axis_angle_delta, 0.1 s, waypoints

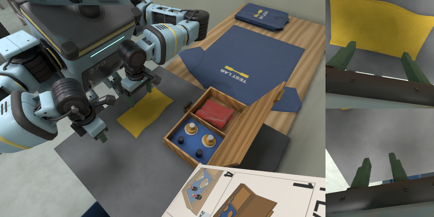R 382 -259 954, 0 0 -100, 100 -1 0, 36. L 363 -36 936, 0 0 -100, -2 -100 0, 90. Base. Camera 718 -310 1464, -38 44 -81, 77 63 -2

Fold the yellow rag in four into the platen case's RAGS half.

right position: 0.0 0.1 0.0; rotation: 0.85 -0.21 -0.48 0.5
left position: 1.2 0.1 -5.8; rotation: 0.24 0.28 0.93 1.1
base: 0.0 0.0 0.0
